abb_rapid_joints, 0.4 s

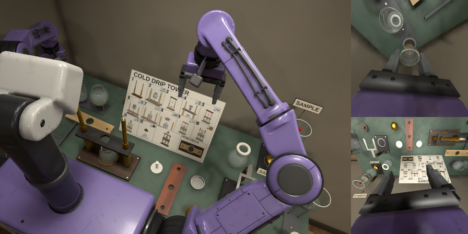R joints 143 37 72 92 1 -133 92, 432 -158 1204, 0 0 -100, -18 98 0, 86. L joints 117 25 -12 53 20 -72 38, 590 514 864, 0 0 -100, -71 70 0, 48. Torso joints 697. Base. Camera -60 -224 1729, 59 14 -79, 37 -92 11
T_ROB_R: MoveAbsJ [143.2,37.4,72.3,91.6,1.2,-133.4,92.3], vmax, fine, tool0;
T_ROB_R: g_MoveTo 85.6;
T_ROB_L: MoveAbsJ [117.1,24.6,-12.2,52.9,20.1,-72.3,38.1], vmax, fine, tool0;
T_ROB_L: g_MoveTo 47.8;
Set_torso [697.3];
Set_base [0.0,0.0,0.0];

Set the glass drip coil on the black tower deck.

T_ROB_R: MoveAbsJ [143.2,37.4,72.3,91.7,1.2,-133.4,92.3], vmax, fine, tool0;
T_ROB_L: MoveAbsJ [118.4,24.3,-12.4,53.9,20.0,-72.7,38.0], vmax, fine, tool0;
T_ROB_L: g_MoveTo 37.5;
Set_base [0.2,0.0,0.0];
